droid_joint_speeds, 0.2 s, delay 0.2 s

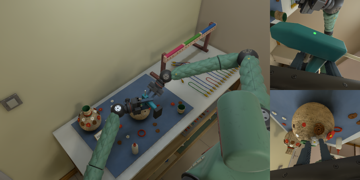R joints 76 63 -98 111 -63 37 -87, 704 -217 943, 11 74 -66, -90 -20 -38, 23. L joints 44 26 -58 105 131 -56 22, 602 -150 1061, -45 -89 0, 6 -3 100, 47. Torso joints 756. Base. Camera 53 427 2083, 51 -42 -75, -67 -74 -4

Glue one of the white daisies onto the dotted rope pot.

[-0.02, -0.01, 0.01, -0.01, 0.01, -0.01, -0.01, 0.80, 0.00, 0.00, 0.00, 0.00, 0.00, 0.00, 0.00, 0.58, 0.000, 0.000, 0.000, 0.00]
